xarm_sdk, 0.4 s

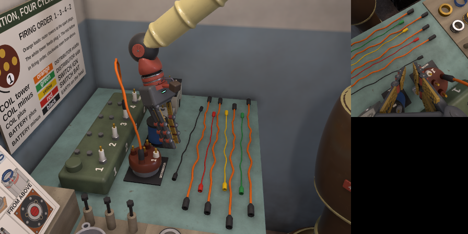R 509 -418 888, -6 36 -93, 98 19 1, 22. Base. Camera 969 184 1471, -51 -65 -55, -78 62 0
arm.set_servo_cartesian([508.8, -417.8, 887.8, 179.2, -21.4, 101.2])
arm.set_gripper_position(140)
base.move(0.0, 0.0, 0.0)

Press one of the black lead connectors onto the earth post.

arm.set_servo_cartesian([510.4, -397.9, 876.4, 179.5, -9.1, 145.7])
base.move(0.1, 0.0, 0.0)
